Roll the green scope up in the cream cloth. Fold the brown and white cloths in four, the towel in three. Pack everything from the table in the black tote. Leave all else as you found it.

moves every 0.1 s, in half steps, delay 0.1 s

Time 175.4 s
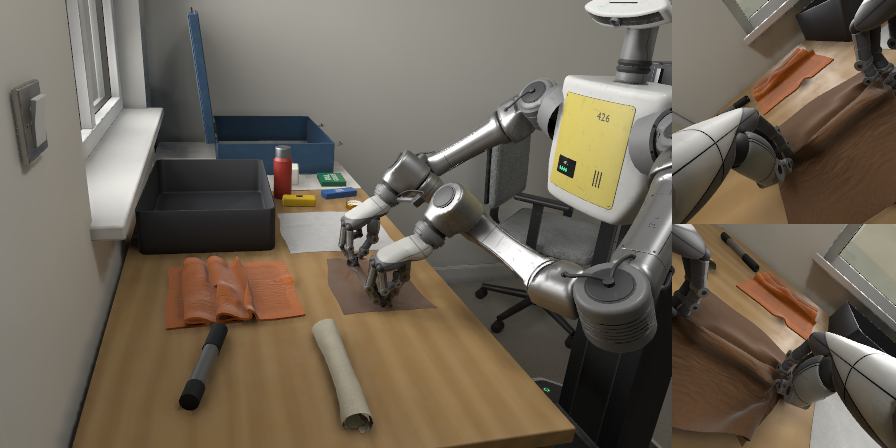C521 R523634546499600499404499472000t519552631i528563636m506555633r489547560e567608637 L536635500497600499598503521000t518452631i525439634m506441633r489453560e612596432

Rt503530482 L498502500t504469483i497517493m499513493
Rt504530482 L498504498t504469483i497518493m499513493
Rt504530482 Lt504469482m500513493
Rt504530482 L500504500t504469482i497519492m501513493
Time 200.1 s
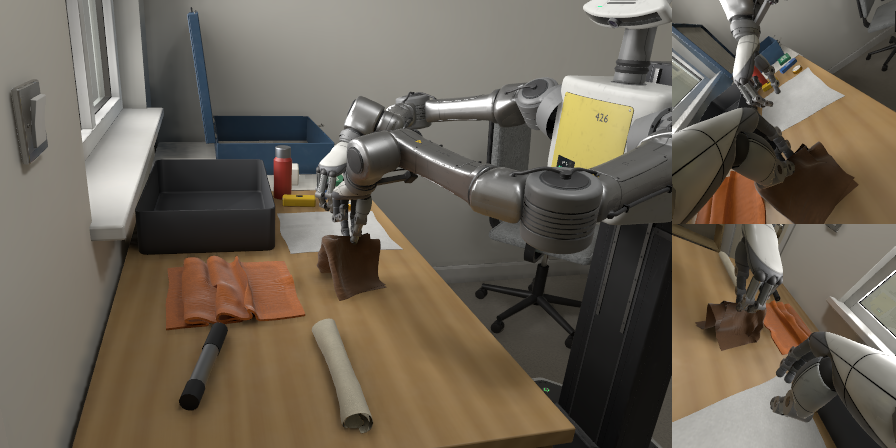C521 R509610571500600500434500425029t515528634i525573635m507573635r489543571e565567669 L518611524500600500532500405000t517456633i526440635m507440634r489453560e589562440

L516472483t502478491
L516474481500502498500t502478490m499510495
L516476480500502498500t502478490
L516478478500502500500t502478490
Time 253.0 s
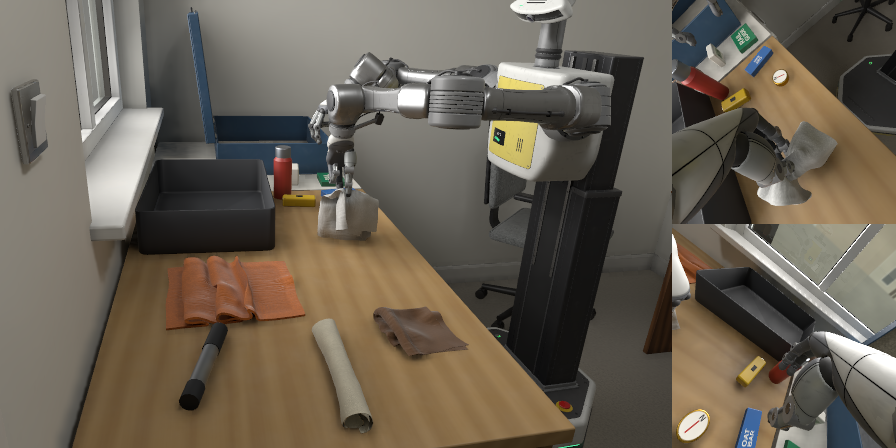C521 R503590661500600500403500477059t512513634i526588635m507589636r489544571e553550753 L515609591511587452518450415000t518455633i526438635m506440635r489453561e564539525

L497518526t502476489
L497520526t502476489
L498520524500500502500t502476489
L498520524t502476489
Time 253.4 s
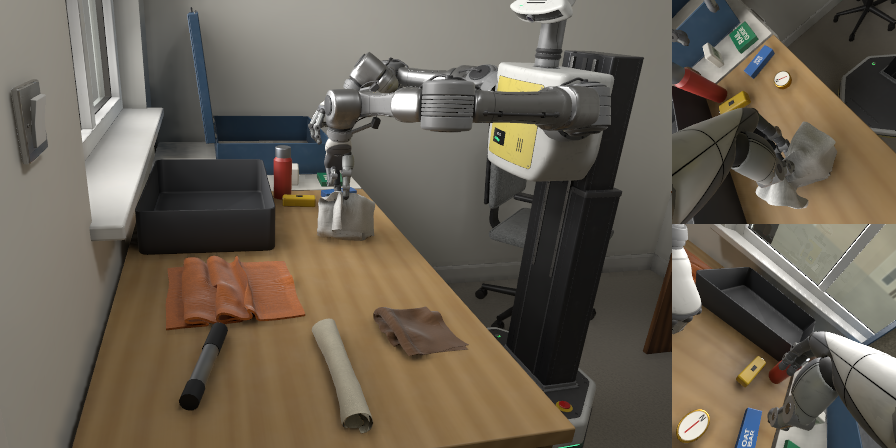C521 R503589661500600500403500477059t512513634i526588635m507589636r489544571e553550753 L514612596511587451518450415000t518455633i526438635m506440635r489453561e562541529

L498520524t502476489
L498520524t502476489
L498520524t502476489
L498520524t502476489
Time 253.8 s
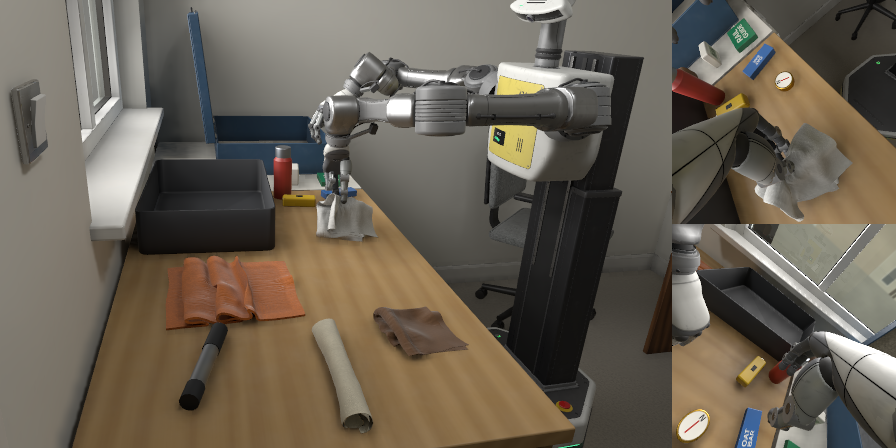C521 R503589661500600500403500477059t512513634i526588635m507589636r489544571e553550753 L513617601511586451518450415000t518455633i526438635m506440635r489453561e559544533

L498520524t502476489
L498520524t502476489
L498522524t502476489
L498522524t502476489e491514529
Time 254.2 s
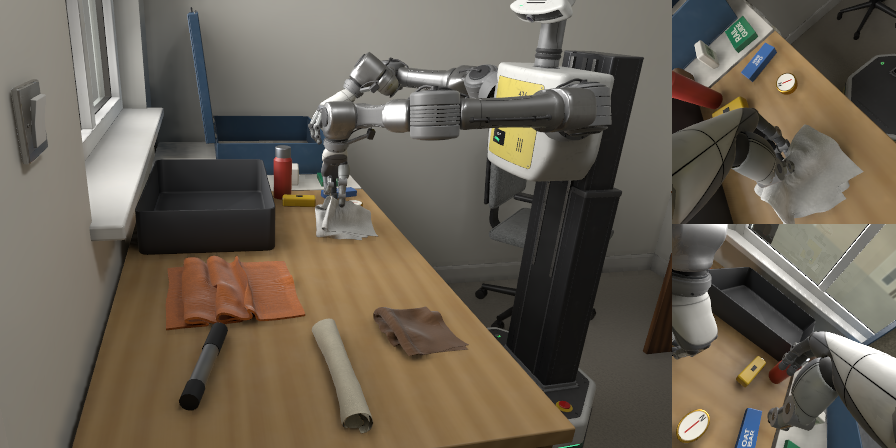C521 R503589661500600500403500477059t512513634i526588635m507589636r489544571e553550753 L512621606511586451518450415000t518455633i526438635m506440635r489453561e558548538

L498520524t502476489e491510529
L496518524t502476489
L498520524t502476489
L498516522t502476489
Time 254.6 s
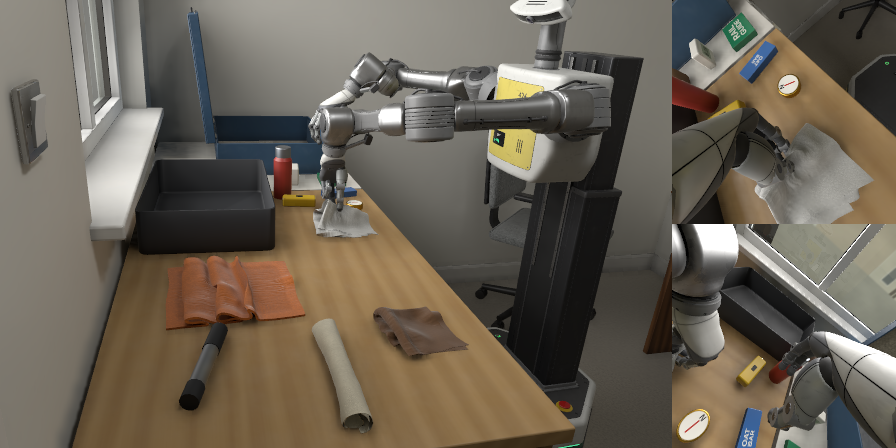C521 R503590661500600500403500477059t512513634i526588635m507589636r489544571e553551753 L511626611511586451518450415000t518455633i526438635m506440635r489453561e556550544

L500514520t502476489
L498510516t502476489
L501508512t502476489
L501504506t502476489
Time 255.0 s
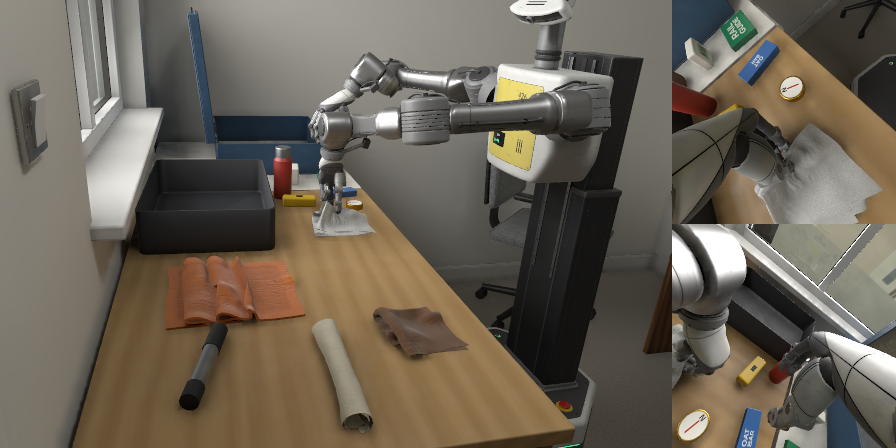C521 R503589661500600500403500477059t512513634i526588635m507589636r489544571e553550753 L510630616511586451518450415000t518455633i526438635m506440635r489453561e555553548

Lt502476489
Lt502476489
L502498498t502476489
Lt502476489
L502498500502500500500t502480492i498512496m499510495r500501501
L502498504504500500500t500491497i499507498m500505498r500502505
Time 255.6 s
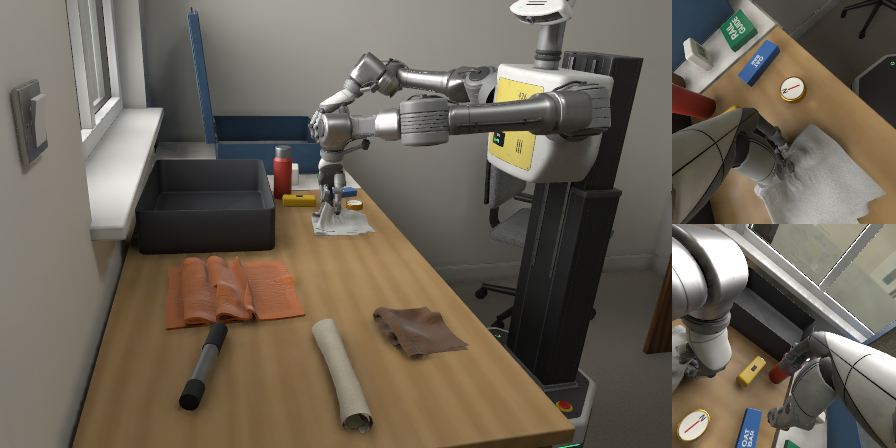C521 R503589661500600500403500477059t512513634i526588635m507589636r489544571e553551753 L509630617510587451518450415000t518455633i526438635m506440635r489453561e555553549

L501498506508500503500t499506501i500498500m501497500r500502508
L499498508510500503500t499505501i500501500m501499500r500501506
L499500510512500503500t499508501i500497500m500496500r500501505
L499500510512500503500t499504500i500499500m500499500r500501503
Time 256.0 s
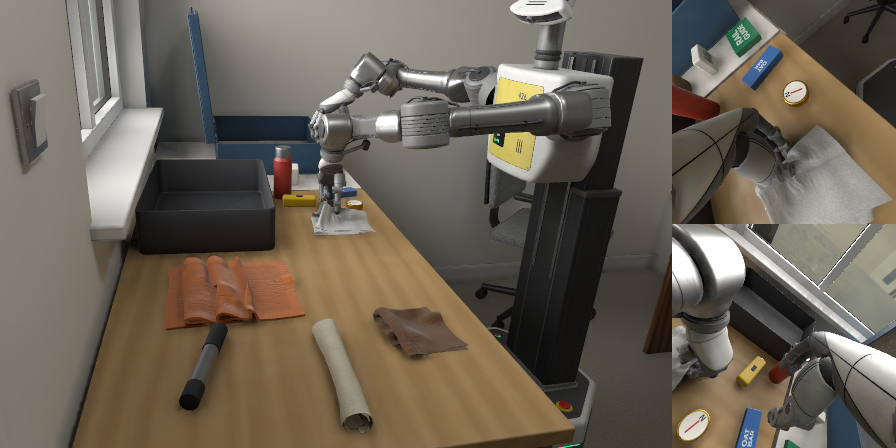C521 R503589661500600500403500477059t512513634i526588635m507589636r489544571e553551753 L509631619509589456519455413006t517460634i526438635m507438635r489456568e555554548

L501500510512500503500t499505500i500496500m500496500
L501498510514500501500t500501500i500499500m500499500r500500501
L501498510514500501500t500503500i500496500m500496500
L501498510512500503500t500501500i500499500m500499500
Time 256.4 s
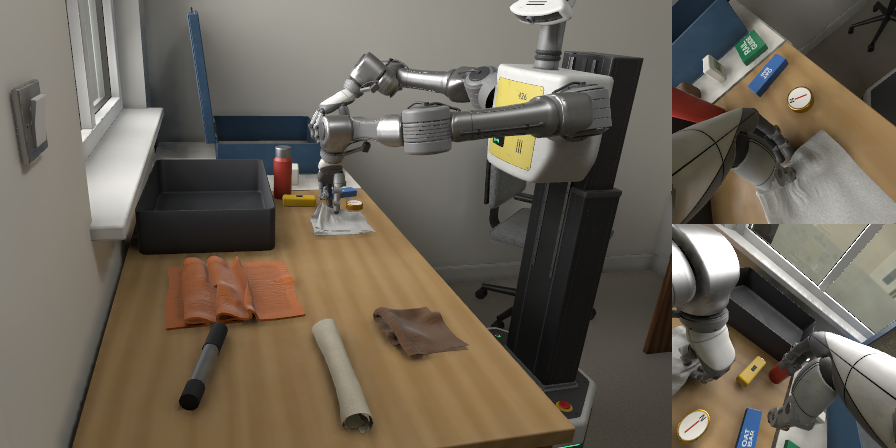C521 R503589661500600500403500477059t512513634i526588635m507589636r489544571e553551753 L508631621508593464519463409014t516465634i526435635m507434635r489456571e556557546

L501500510512500503500t499504500i500496500m500496500
L499498512514500503500t500501500i500499500m500499500
L499496512514500503500t499503500i500496500m500496500
L499496512512500503500t500501500i500499500m500499500
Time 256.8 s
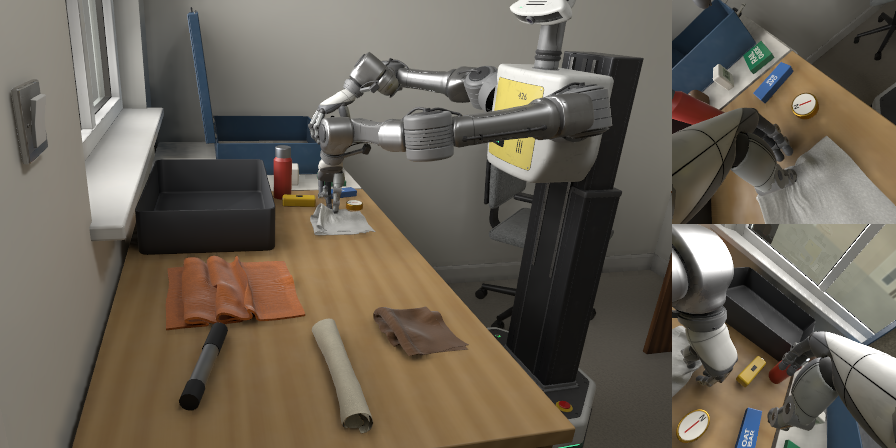C521 R503589661500600500403500477059t512513634i526588635m507589636r489544571e553551753 L508631624506596473520472406020t516468634i526431635m507431635r489456571e557559543

L501496510512500503500t499504500i500496500m500496500
L501492508512500503500t500501500i500499500m500499500
L502484504512500503500t499503500i500496500m500497500
L502474502512500501500t500501500i500499500m500499500
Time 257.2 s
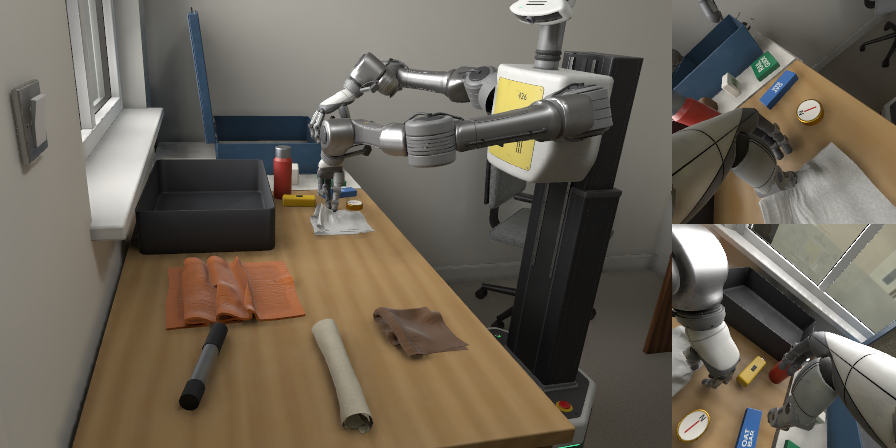C521 R503589661500600500403500477059t512513634i526588635m507589636r489544571e553551753 L507630627504598480520480404026t515471634i526428635m507428635r489456571e558562541

L502468500512500501500t499504500i500496500m500496500
L502466498508500501500t500501500i499500500m500499500e503486488
L502470498506500501500t499503500i500497500m500497500
L502470500506500503500t500503500i500497500m500497500
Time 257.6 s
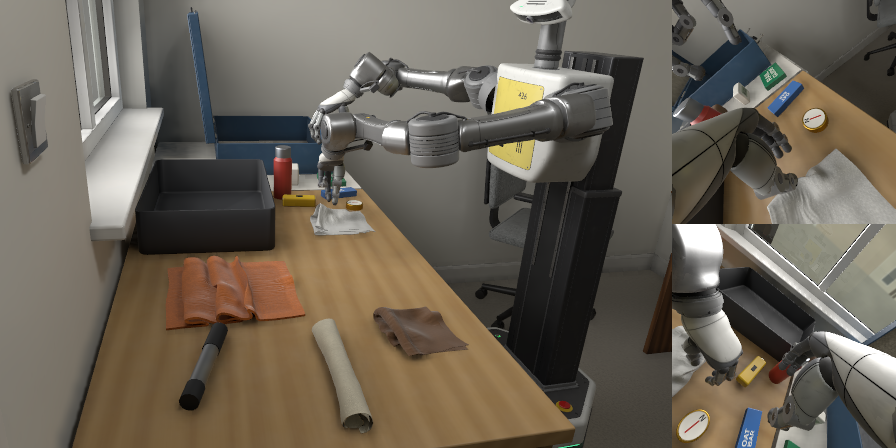C521 R503589660500600500403500477059t512513634i526588635m507589636r489544571e553550753 L507624627503599487520487403032t515473634i525426635m507425635r489456571e559561538

L504478498
L502482498502500500500i500499500m500499500
L502490498
hold
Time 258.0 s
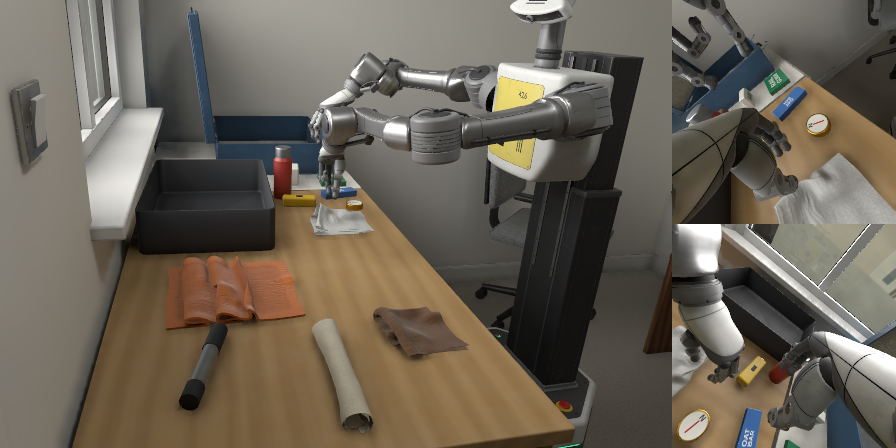C521 R503589661500600500403500477059t512513634i526588635m507589636r489544571e553550753 L507620627502599490521489403037t514476634i526423635m507422635r489456571e559558536

hold
R499498490 L501484494502492500500
R494498481 L499470488504484502500t500502500i500499500m500499500
R487498471502500500500 L498456480504476502500
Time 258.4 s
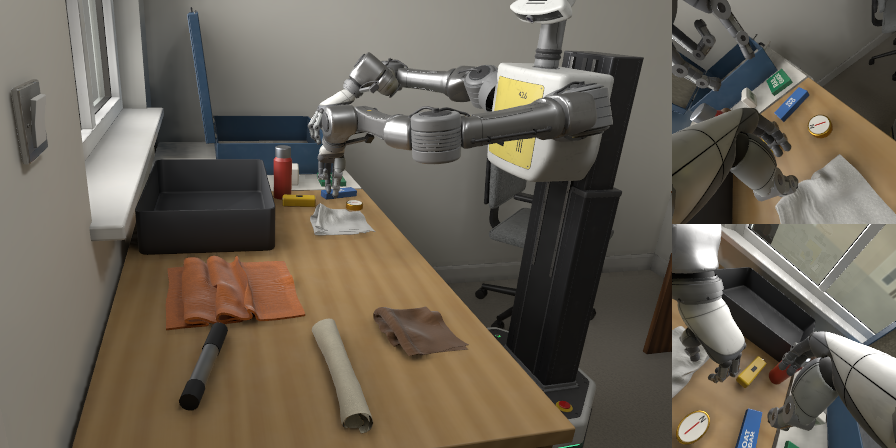C521 R503589660500600500403500477059t512513634i526588635m507589636r489544571e552550752 L507618627503600490524490403037t514476634i526422635m507422635r489456571e559558536

R485500466 L499450474504470500500i500499500m500499500
R482500464 L497448472504468500500t500501500i500498500m500498500
R482502462 L495450469504466502500t500501500
R482502462 L493456465504464502500t500502500i500498500m500498500
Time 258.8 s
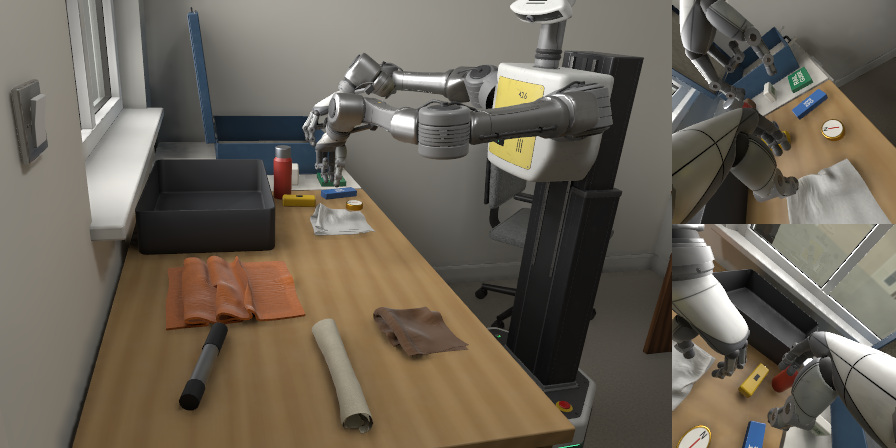C521 R499590653500600500403501477059t512513634i526588635m507589636r489544571e546553746 L506608622503600494544493410041t514478634i526421635m507420635r489456571e562554529

R482500462 L494464463504464502500
R480500462 L492474461502464502500t500502500i500498500m500499500e513486475
R480502462 L490480459502464500500m500499500
R482502462 L490484457500464500500t500502500m500498500
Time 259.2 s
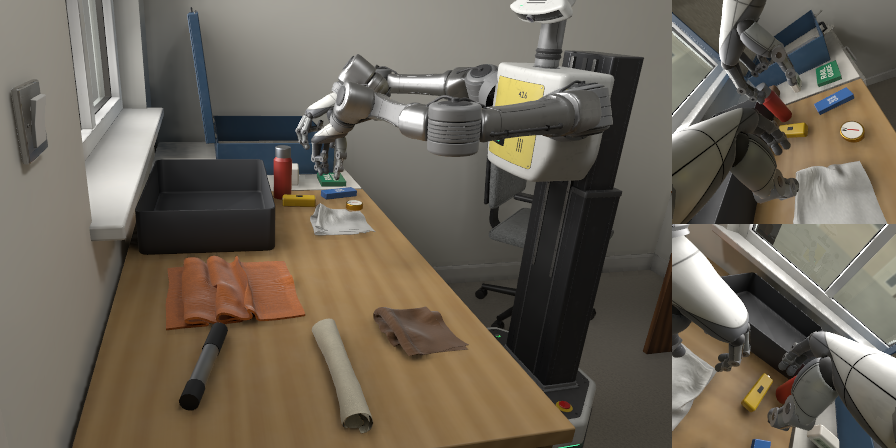C521 R494590645500600500403501477059t512513634i526588635m507589636r489544571e541556738 L504602615503600497566496425045t514480634i526418635m507419635r489456571e565550522

R482502462 L491486453500464502500i500499500
R480500462 L491486453502464502500t500502500i500499500
R482502462 L489486451502466502500i500499500m500499500
R482504462 L487486446500466502500t500502500i500498500m500499500
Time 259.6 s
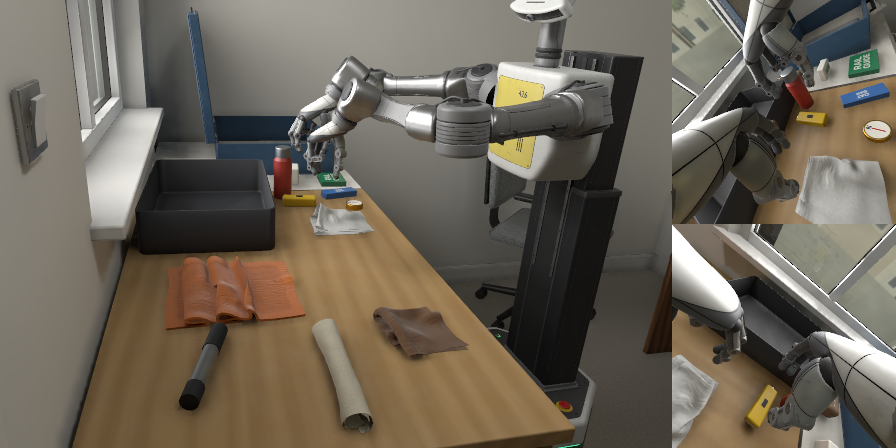C521 R489592637501600501403501477059t512513634i526588635m507589636r489544571e535558728 L501599604503600499585497447048t513482634i526417635m507417635r489456571e569550516

R482502462 L487488446500466502500m500499500
R480500464 L487490444500464502500i500498500m500498500
R480502464 L486490440500464502500t500501500
R482504464 L484490440500464502500t500502500i500499500
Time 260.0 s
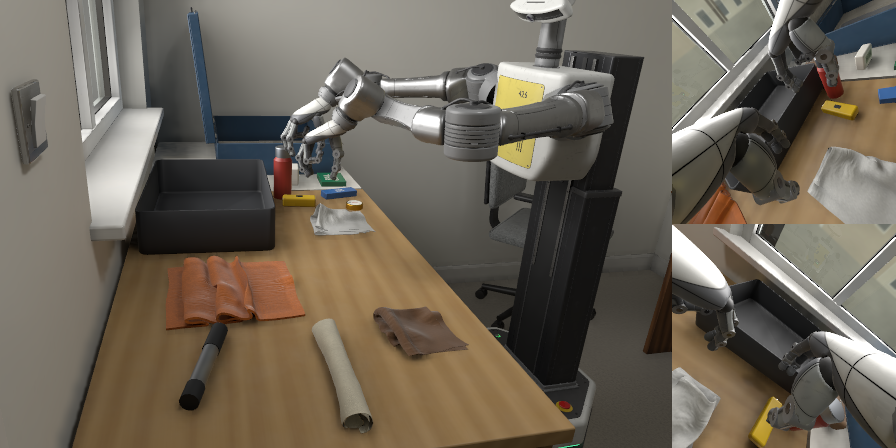C521 R485592630501600501403501476059t512513634i526588635m507589636r489544571e532559722 L498597594502600500594498467052t513483634i526415635m507415635r489456571e572550512

R482504462 L482490438500464502500i500499500m500499500e512494485
R480502464500498502500 L482492436500464500500t500502500i500498500m500498500e509490487
R480502464e486502460 L483494432500464500500
R482504464e488498463 L483494432500464502500
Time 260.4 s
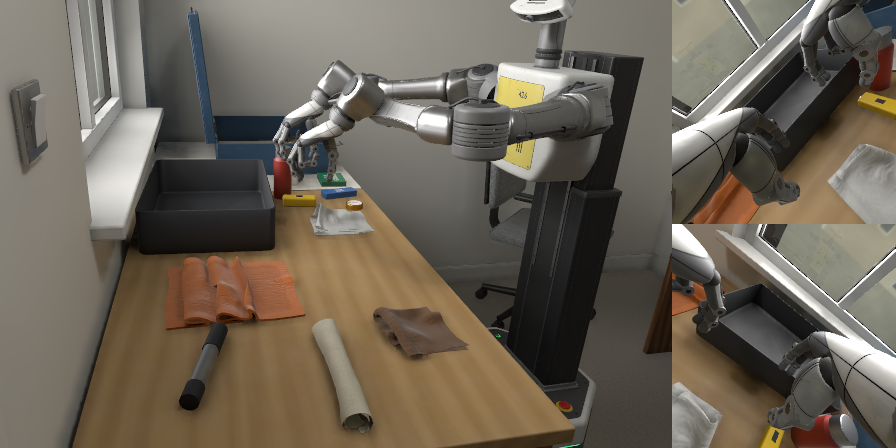C521 R481594622500600501403500476059t512513634i526588635m507589636r489544571e529560714 L494596581501600501600499492055t513485634i526413635m507413635r489456571e575549508

R482502464 L481492430498466502500t500501500i500499500m500499500
R485506468 L484498436498470502500t500501500i500499500
R484502474 L485498446500474502500t500501500i500499500
R490500481 L488498459500480502500t500501500i500499500m500499500
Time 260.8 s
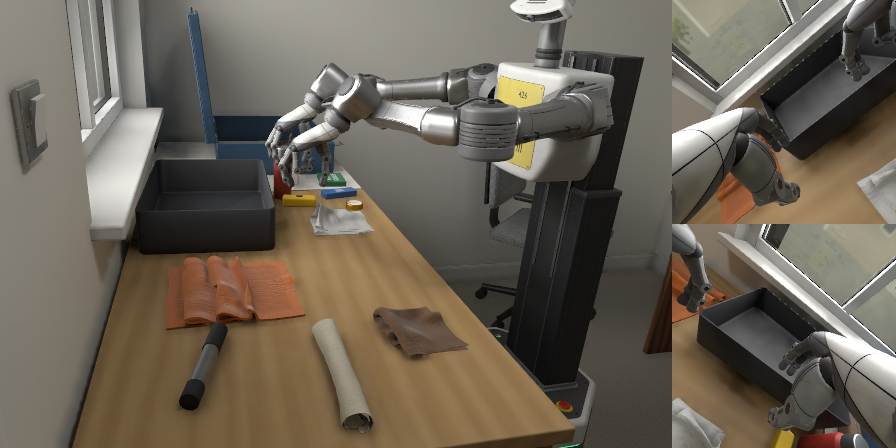C521 R477595615500600501403500476059t512513634i526588635m507589636r489544571e527560707 L490595567500600500599500516057t513486634i526412635m507412635r489456571e577548505

R493500487 L491496469500484500500
R499500492 L498498484
hold
L502498500498500502500
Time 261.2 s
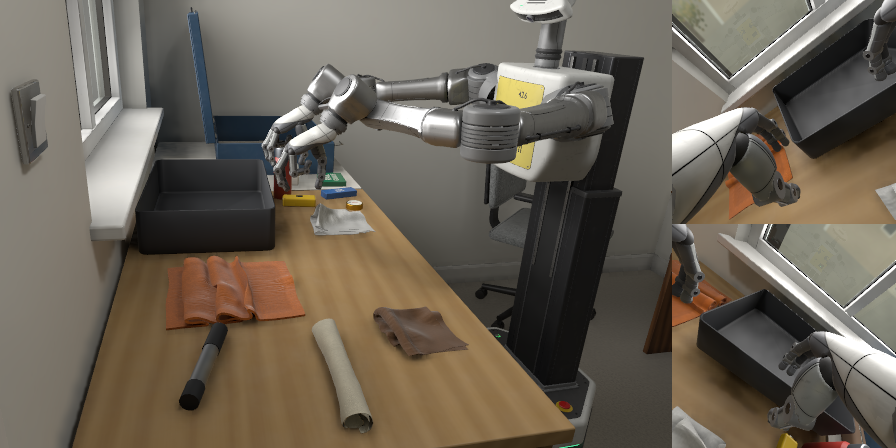C521 R475595612500600501403500476059t512513634i526588635m507589636r489544571e526560703 L488595561500600501597500525059t512486634i526412635m507411635r489456571e578548505

R502498502
hold
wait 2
L502498502
hold
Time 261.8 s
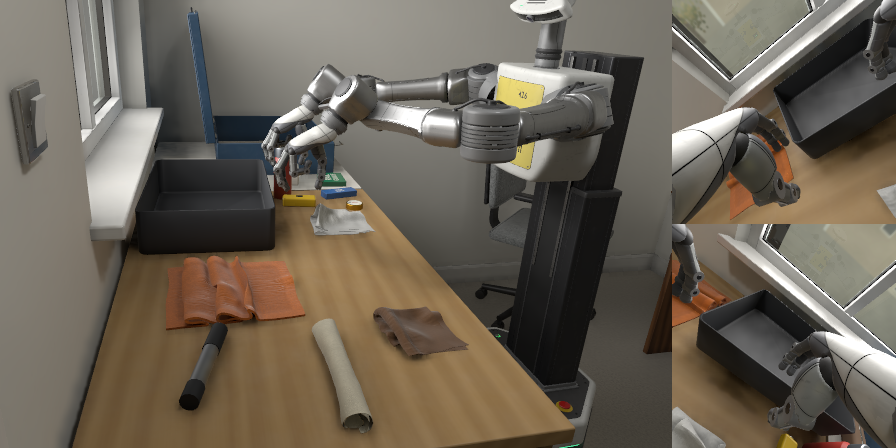C521 R475595613500600501403500476059t512513634i526588635m507589636r489544571e526560703 L488595561500600500597500525059t512486634i526412635m507411635r489456571e578548505

L502498502
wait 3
B501503500
B503510500
B506522500
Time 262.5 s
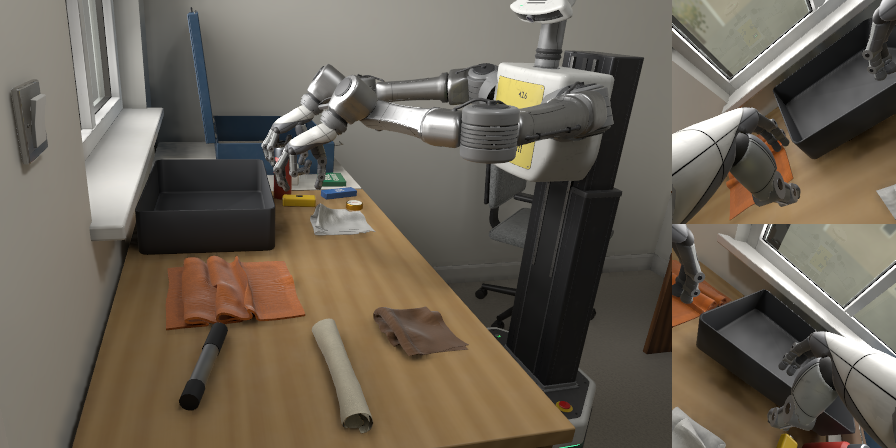C521 R475595612500600500403500476059t512513634i526588635m507589636r489544571e526560703 L488595562499600500597500525059t512486634i526412635m507411635r489456571e578548504

B509534500
B511545499
B514554499
B516560500
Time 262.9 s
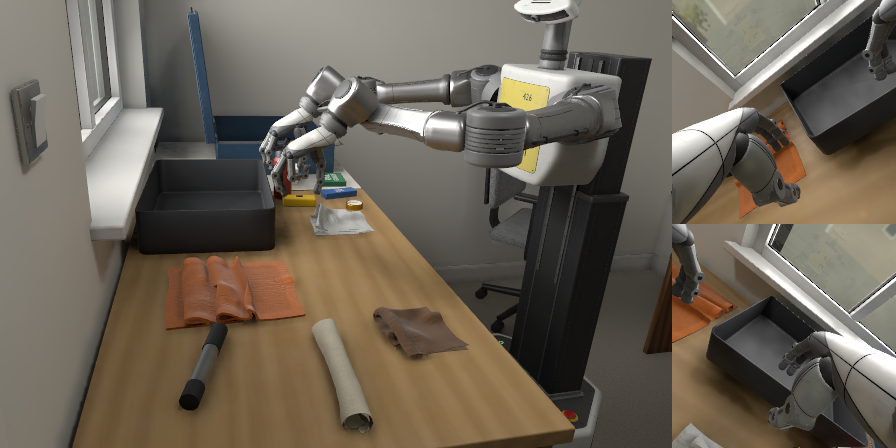C521 R475595600500600500403500476059t512513634i526588635m507589636r489544571e526560690 L488595549500600500597500525059t512487634i526412635m507411635r489456571e578548491

B517564500
B517566500
B517566500
B516563500
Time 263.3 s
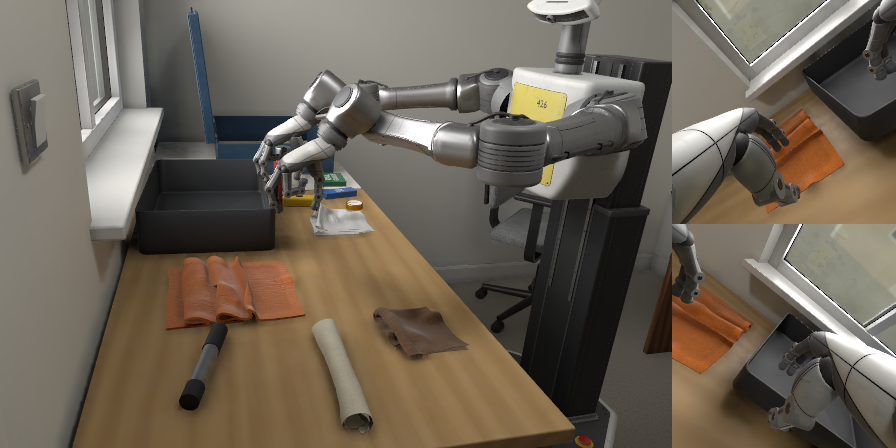C521 R475595573500600501403500476059t512513634i526588635m507589636r489544571e526560664 L488595522500600500597500525059t512487634i526412635m507411635r489456571e577548465

B515558500
B513552500
B511542500
B508531500
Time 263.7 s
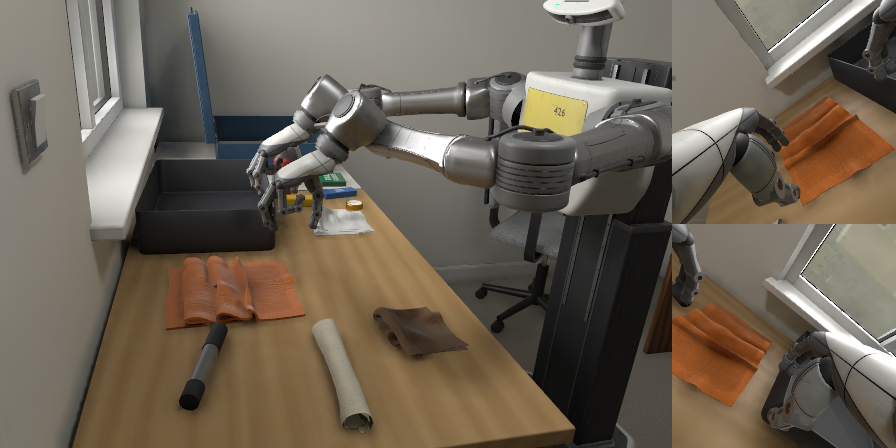C521 R475595547500600501403500476059t512513634i526588635m507589636r489544571e526560638 L488595496499600500597500525059t512487634i526412635m507411635r489456571e578548440

B505519500
B502509500
hold
hold
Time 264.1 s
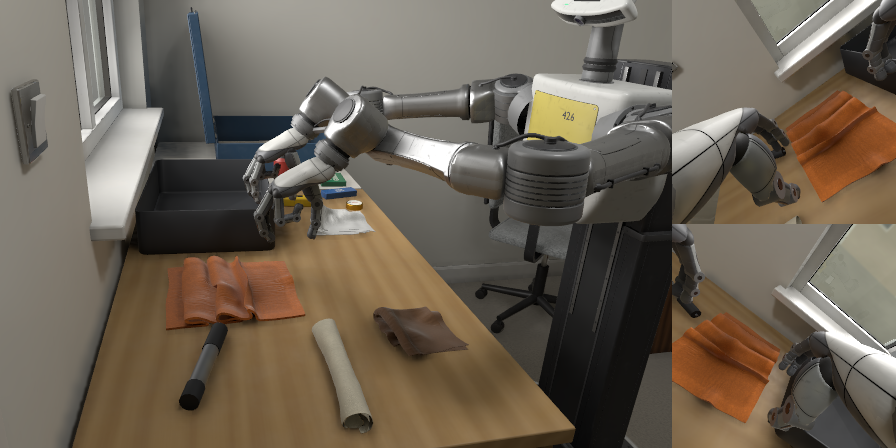C521 R475595538500600501403500476059t512513634i526588635m507589636r489544571e526560629 L488595487499600500597500525059t512487634i526412635m507411635r489456571e577548430

hold
hold
hold
hold
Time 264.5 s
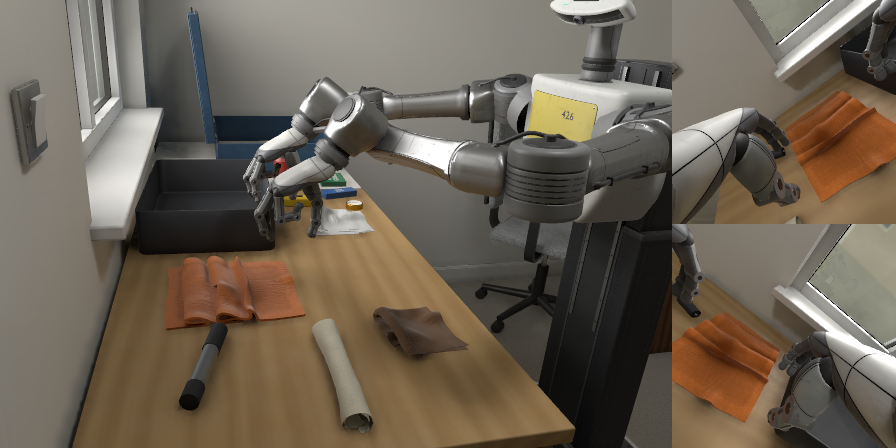C521 R475595538500600501403500476059t512513634i526588635m507589636r489544571e526560629 L488595487499600500597500525059t512487634i526412635m507411635r489456571e578548430

hold
R498512498t500501500m500499500 L500512502t500499500i500501500m499502500
R495528493t500506500i500497500m500497499r500500499 L496528502t500494500i500503500
R493544489500498500500t500502500i500499500m500498500r500499500 L492546501500498502500t500498500i500501500m500501500
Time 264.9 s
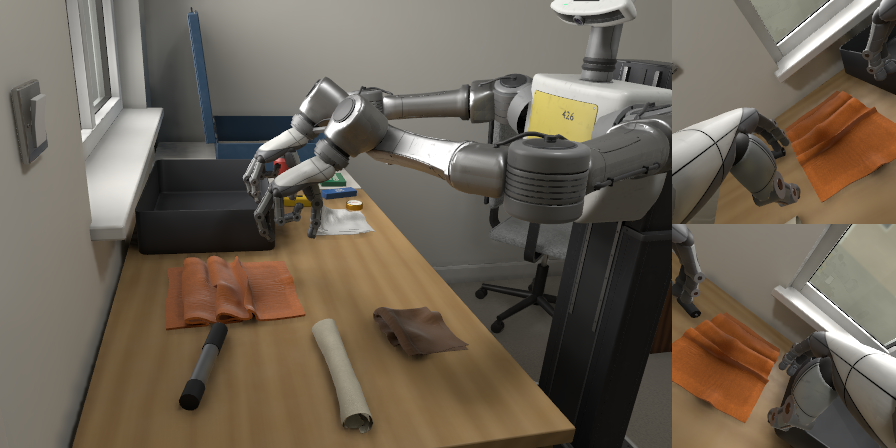C521 R475596538500600501403500476059t512513634i526588635m507589636r489544571e526561629 L488596487499600500597501525058t513486634i526412635m507412635r489456571e578549430

R491550487t501503500i500496500m500496500 L490554501t501497500i500504500m500504500
R491558489498498502500t500504500i500498500m500498500 L490558503500498502500t500496500i500502500m500502500
R493562491498498502500t501512499i499494500m499495499r500501498 L492562501t501488499i499506500m500505499r500500497
R495564491t500501500i500498500m500497500r500501500 L494564501498500502500t500499500i500502500m500502500r500501500e495538514
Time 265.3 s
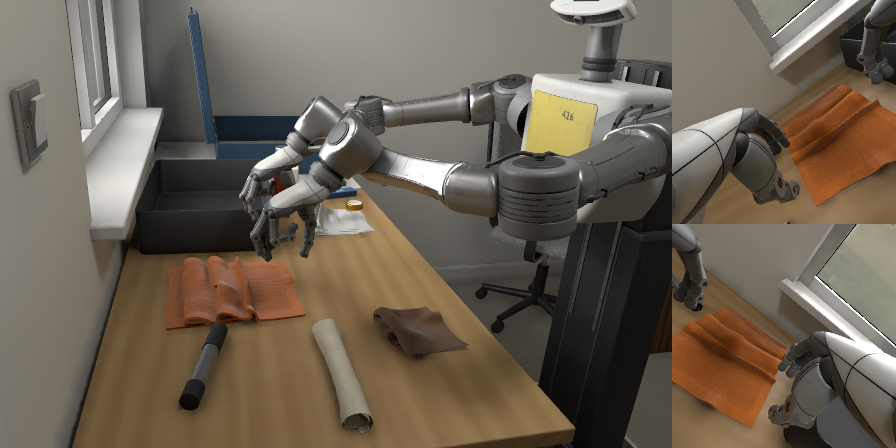C521 R472606536500600500403500475051t513518634i526585635m507585635r489543571e527567626 L485606487499600500597501526050t513482634i526416635m507415635r489456571e577556432

R497564494500498502500t500501500i500496500m500495500r500500501 L496564500t500499500i500504500m500504500r500500501e497536512
R498564496t500503500i500498500m500499500r500500501 L500564502500498502500t500499500i500501500m500501500e499540512
R500564498t501514497i499494499m500495498r500500498 L502562502t501488498i500505499m500504499r500499499e501540510
R500556500t500500501i500498500m500499500r500500501 L502556500t500500501i500502500m500502500r500500501
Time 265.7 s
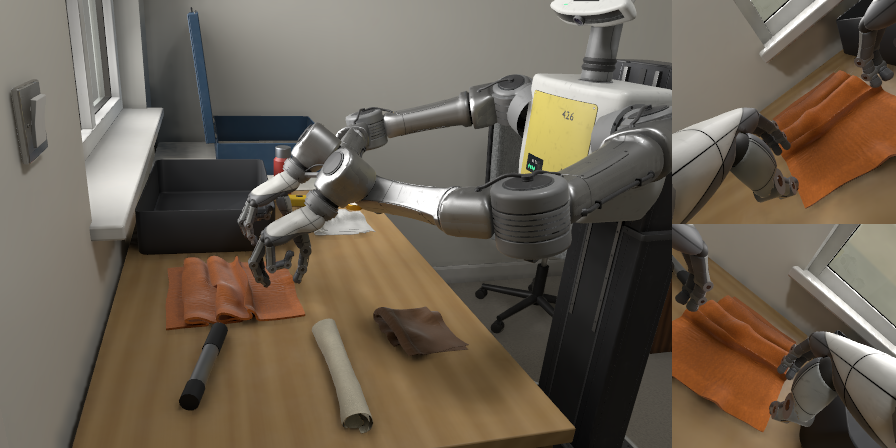C521 R471620534499600500404499474041t514523634i526580635m507580635r489543571e529575625 L484620488498600499596502526042t514477634i525420635m507419635r489457571e576563434

R502548502t499495501r500500501 L502548500t500496500i500504500m500503500r500500499
R502534500 L502536502t499506501i500499501m500500501r500500501
R504524500e503510494 L502524500i500499500
R502512500 L502510500
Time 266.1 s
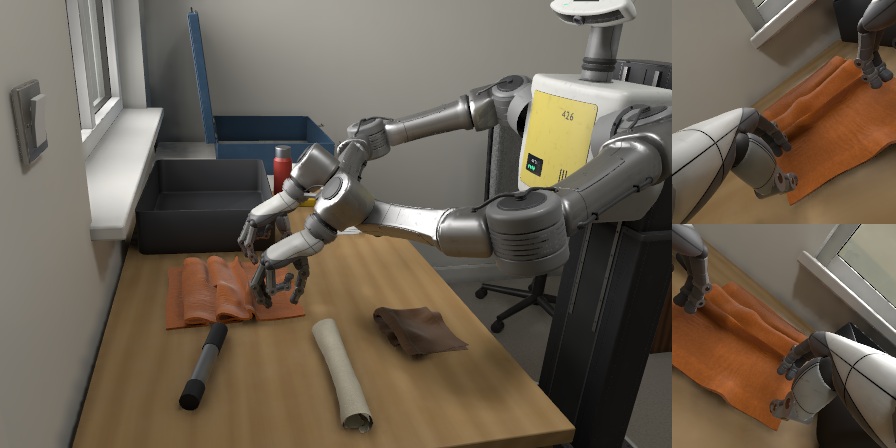C521 R471631534499600500404499473039t514523634i525578635m507579635r489544572e531580624 L484631488498600499596502527034t515473634i525423635m507422635r489456571e577570435

hold
R502498500 L502500500
hold
hold
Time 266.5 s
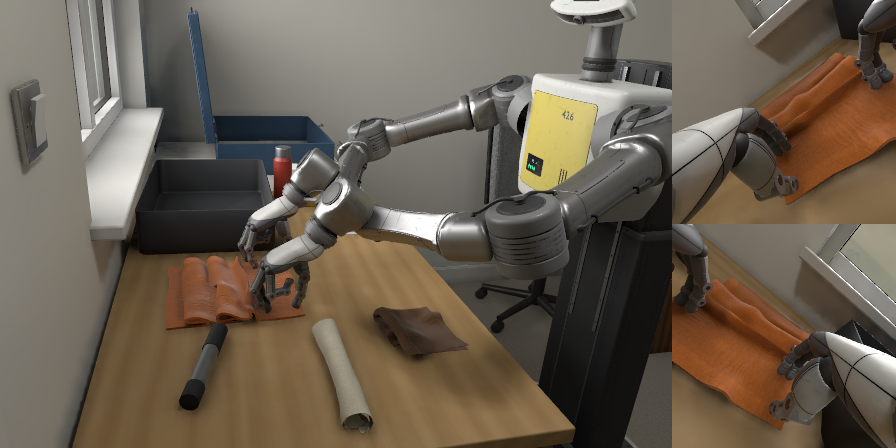C521 R471632534499600500404499474040t514523634i525578635m507579635r489544572e531581624 L484632488498600499596502527039t514477634i525422635m507421635r489456572e577571436

R502500502
R502502502 L502500500
R502504500 L502502500
R502504500
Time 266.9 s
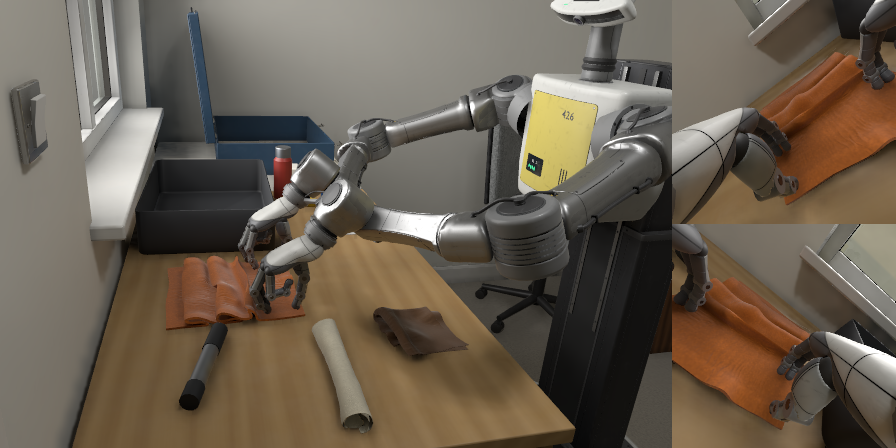C521 R471633534499600500404499474040t514523634i525578635m507579635r489544572e531581624 L484633488498600499596502527039t514477634i525422635m507421635r489456572e577571436

R502506500 L502500500
R502506500 L502500500
L502502500
hold
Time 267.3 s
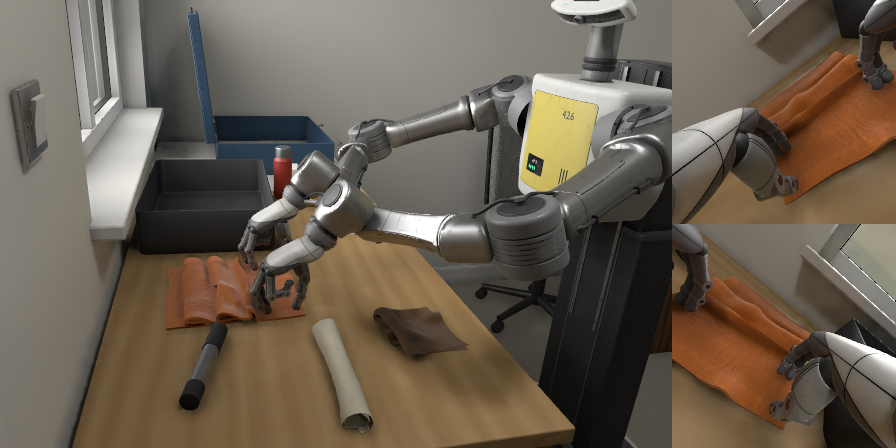C521 R471634534499600500404499474040t514523634i525578635m507579635r489544572e531581624 L484633488498600499596502527039t514477634i525422635m507421635r489456572e577571436

hold
L502502500
R508504503t500501500m500500501 L506502503t500500499
R512504503 L512502503
R516504506 L516502504
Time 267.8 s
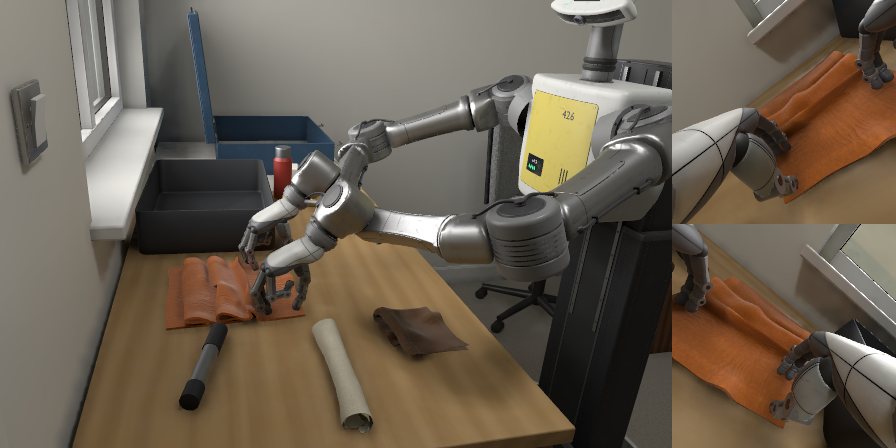C521 R472634534499600500404499474039t514524634i526579635m507579635r489544572e531582624 L484633488498600499596502527039t514476634i525421635m507421635r489456572e577572436

R520506506t500498500m500499500 L518502504t500502500
R521506506 L520502504
R522506504 L521502506t500502501m500501500
R521506506t499497500 L521502506
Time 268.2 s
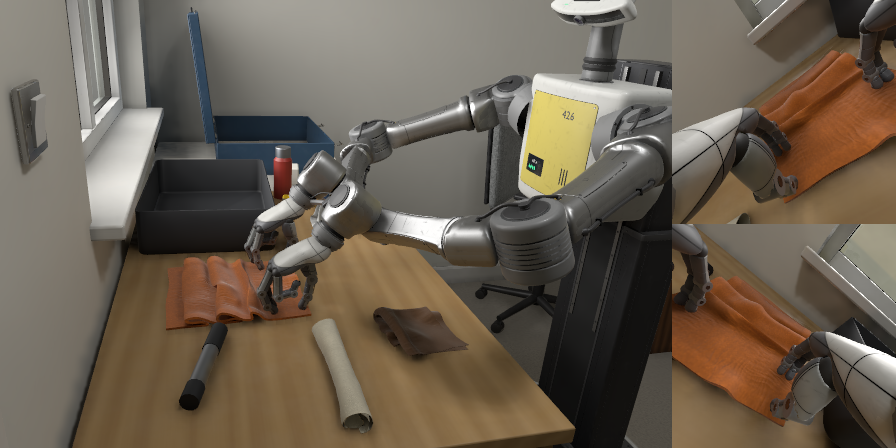C521 R475634535498600500404498474038t514525634i526579635m507579636r489544572e532582626 L488634489497600499596503527039t514476633i525421635m507421635r489456572e578572434

R523506506t499496500 L522502504t500496500i500502500m500503499r500500499
R523506508m500499500 L524504504t500492499i500505500m500505499r500500497
R525506509 L525504507t500494499
R525506509t499497501 L525504507t500499500r500500497
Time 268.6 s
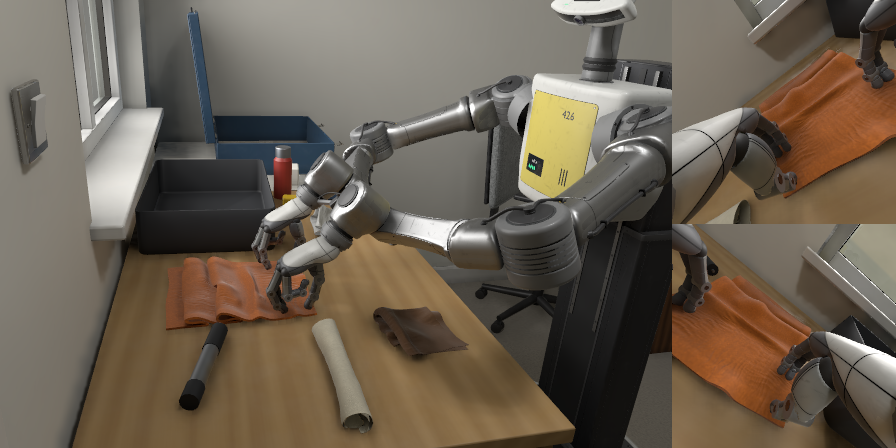C521 R479634536498600500404498474040t514523634i526579635m507579636r489544572e533583628 L492634489497600499596503527029t515470633i525424635m507424635r489456570e580573433

R527506509 L525504507r500500497
R527508509 L527504507t499503501r500500497
R529508507 L529504507
R531508509 L529504507r500500501
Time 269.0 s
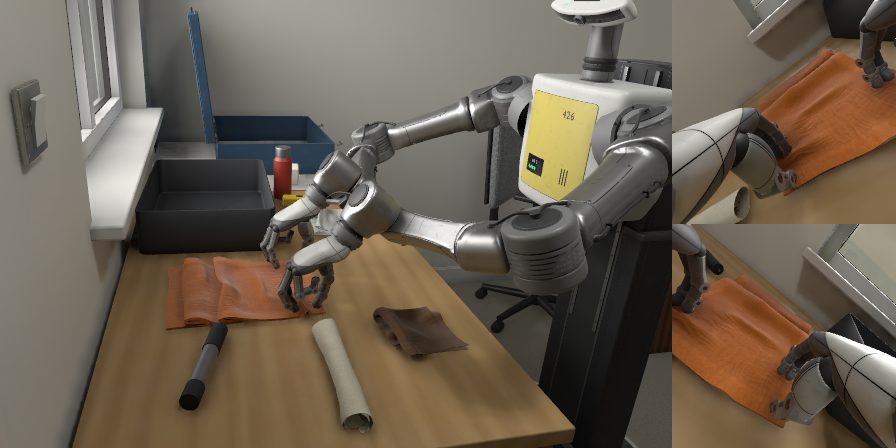C521 R483634538498600500404498474039t514524634i526579635m507579635r489544572e534585631 L496634491497600499596503527028t515469633i525425635m507425634r489456566e582574431

R531508509t499496501m500499500 L529504507t499503501m500501501
R531508509i501500501 L531504507r500500502
R531508509 L531504507r500500502
R533508511t499495500 L531504507m500501500
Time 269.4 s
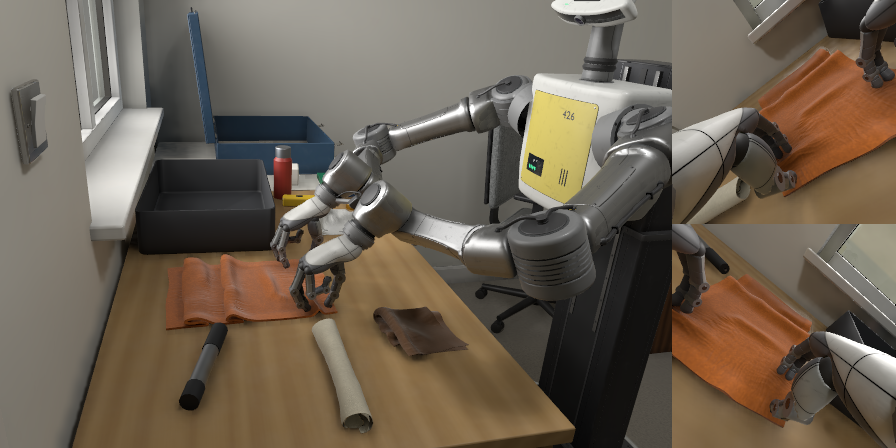C521 R489634539498600500404498474039t514524634i526579636m507579635r489544572e535586633 L502634492497600499596503527028t515470634i525426635m507426635r489456568e584575430

R533508511m499499499 L531504507i500501500
R535508510t499495500i499499499 L533504509r500500501
R535508510 L533504509
R533508509m500499500 L535504510
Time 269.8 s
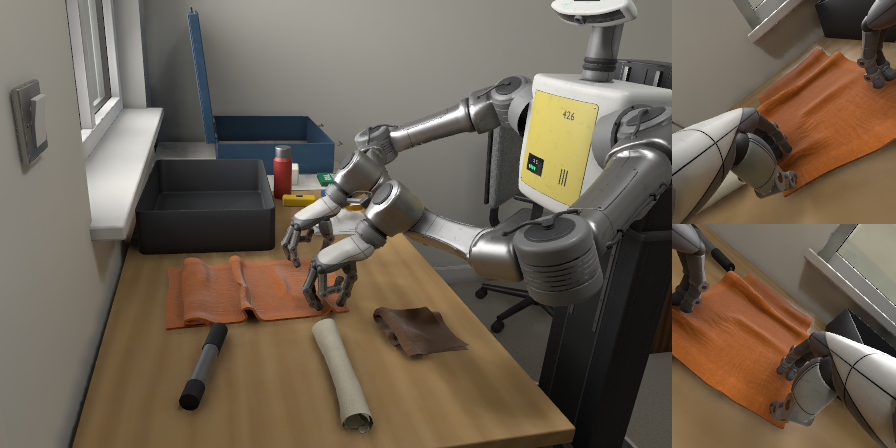C521 R495634541498600500404498474040t514523634i526579636m506578635r489544572e536587636 L508634494497600499596503527028t515470634i525426635m507426635r489456569e586576428

R533508511 L533504507
R535508512 L533504507m500501500
R535508512m501500501 L533504507
R533508509 L533504509
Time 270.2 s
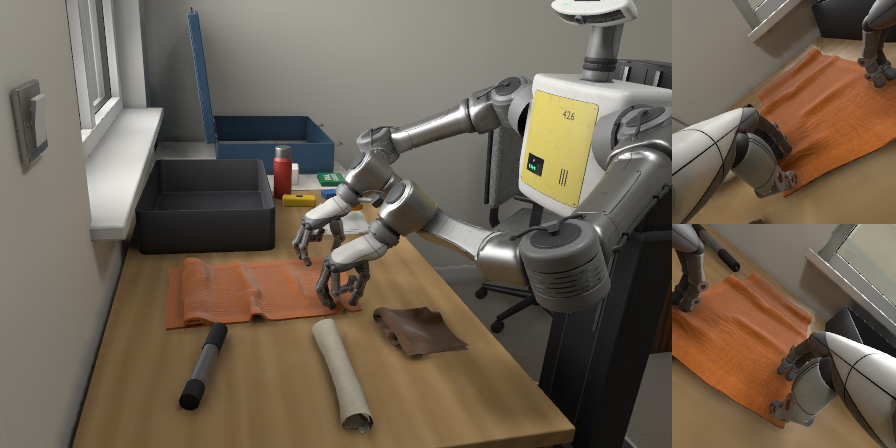C521 R501634543498600500404498474039t514523634i525579635m506578635r489544572e538589638 L514634495497600499596503527028t515470634i525426635m507426635r489456569e588578427

R533508509 L533504507
R533508509t499496501 L533504507
R535508510 L533504507
R533508509 L533504509
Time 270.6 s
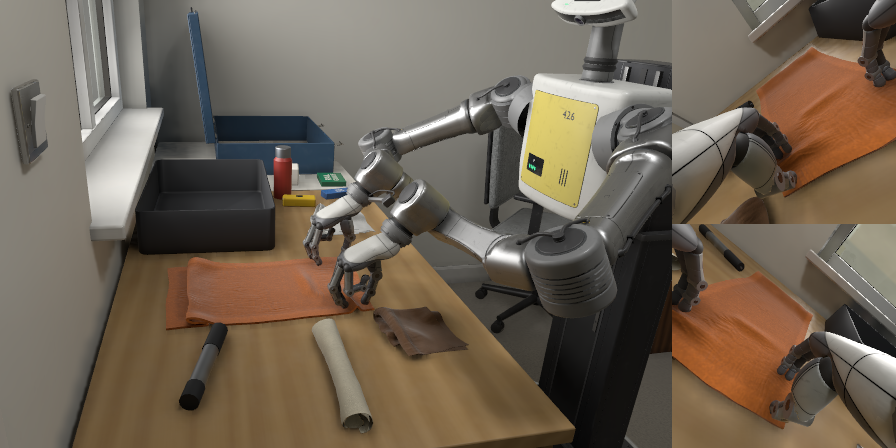C521 R507634544498600500404498474040t514523634i525579635m507578635r489544572e539591640 L520634497497600499596503527028t515470634i525426635m507426635r489456569e590579426

R533508511 L531504507
R531508509m499500500 L531504507
R531508509 L531504507
R531508509i501500500 L529504507
